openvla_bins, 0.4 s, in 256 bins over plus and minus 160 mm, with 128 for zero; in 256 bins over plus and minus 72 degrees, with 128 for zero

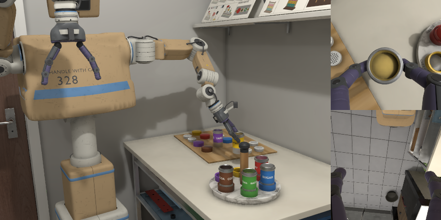R -260 -91 964, 4 98 21, 88 -13 46, 126, tips 0 -74 146, 0 74 147. L 311 119 1486, 59 81 4, -23 21 -95, 42, tips 0 28 146, 0 -30 146. Base. Camera 568, -4 -98 -21

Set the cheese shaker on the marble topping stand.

128 128 128 128 128 128 255 128 128 128 128 128 128 116 145 58 129 148 133 55 128 128 128 128 128 128 128 128 128
